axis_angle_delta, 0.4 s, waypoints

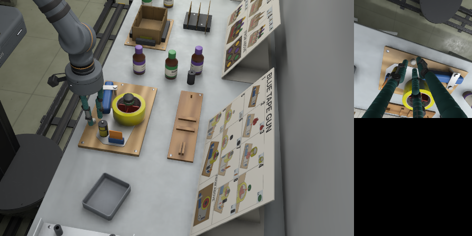R 486 -137 43, 1 0 -100, -88 48 -1, 30. Camera 816 -859 899, -6 67 -74, 99 15 6

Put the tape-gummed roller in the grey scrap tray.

position: 1.3 -1.6 5.9; rotation: -0.34 -0.82 0.46 11.9; gripper: 4.6
